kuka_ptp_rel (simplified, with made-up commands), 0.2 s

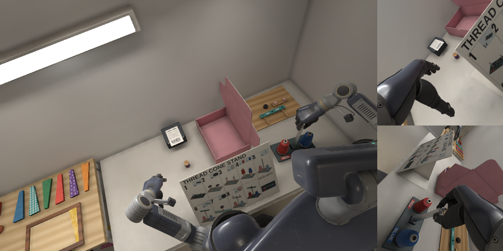R joints 90 67 -82 98 105 -85 -72, 377 -318 207, 7 5 -100, 21 98 6, 4, tips 16 34 124, 16 59 126, 7 45 63, -11 43 56, -22 42 51. L joints 50 29 -5 107 42 -115 -46, 400 380 218, 0 0 -100, -90 43 0, 96, tips 15 12 123, 21 -106 124, 4 -106 125, -13 -107 122, -28 -104 102. Torso joints 646. Base. Camera 16 249 1151, 56 -10 -82, -41 -89 -18

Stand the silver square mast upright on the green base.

R: PTP_REL {A1 0.02, A2 0.00, A3 0.00, A4 0.05, A5 0.00, A6 0.00, A7 0.03}
R: GRIP(13.7)
R: SET_thumb({thumb_x -0.1, thumb_y -6.1, thumb_z 0.4})
R: SET_index({index_x 0.1, index_y 6.8, index_z 0.3})
R: SET_middle({middle_x 0.0, middle_y -1.0, middle_z 4.6})
R: SET_ring({ring_x 0.2, ring_y -1.8, ring_z 4.5})
R: SET_little({little_x -0.4, little_y -0.5, little_z 2.4})
